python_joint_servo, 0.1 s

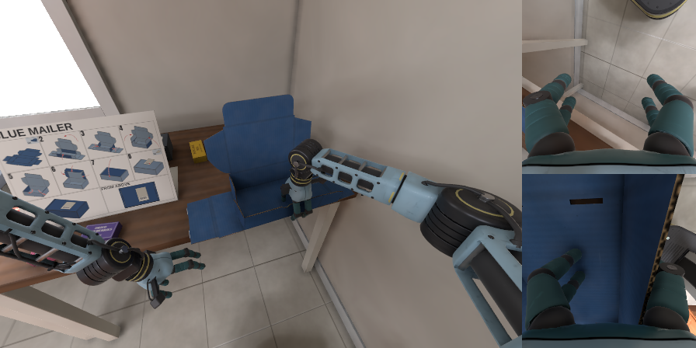R joints 80 20 -89 73 -100 83 31, 545 -74 794, 4 1 -100, -92 -38 -4, 60, tips 18 -43 130, 19 33 131, -19 33 131, -19 -44 130. L joints -46 136 -7 134 -12 -10 100, 337 243 728, 25 -34 -90, -54 73 -43, 99, tips 19 58 131, 19 -58 131, -19 -58 131, -19 58 131. Torso joints 604. Base. Head 4 42. Camera 133 8 1311, 74 5 -67, 7 -100 0
right.servo_j([1.396, 0.351, -1.558, 1.274, -1.737, 1.441, 0.542])
right.gripper.move(0.060)
right.move_thumb(0.018, -0.043, 0.130)
right.move_index(0.019, 0.033, 0.131)
right.move_middle(-0.019, 0.033, 0.131)
right.move_ring(-0.019, -0.044, 0.130)
left.servo_j([-0.799, 2.375, -0.125, 2.339, -0.217, -0.174, 1.742])
left.gripper.move(0.099)
left.move_thumb(0.019, 0.058, 0.131)
left.move_index(0.019, -0.058, 0.131)
left.move_middle(-0.019, -0.058, 0.131)
left.move_ring(-0.019, 0.058, 0.131)
torso.move(0.604)
base.move(0.000, 0.000, 0.000)
head.move(0.070, 0.737)

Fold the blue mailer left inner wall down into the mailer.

right.servo_j([1.381, 0.319, -1.566, 1.209, -1.716, 1.461, 0.509])
right.gripper.move(0.046)
right.move_thumb(0.018, -0.036, 0.131)
right.move_index(0.019, 0.032, 0.131)
right.move_middle(-0.019, 0.031, 0.131)
right.move_ring(-0.019, -0.033, 0.131)
left.servo_j([-0.798, 2.379, -0.122, 2.335, -0.213, -0.168, 1.745])
left.move_middle(-0.019, -0.059, 0.132)
torso.move(0.603)
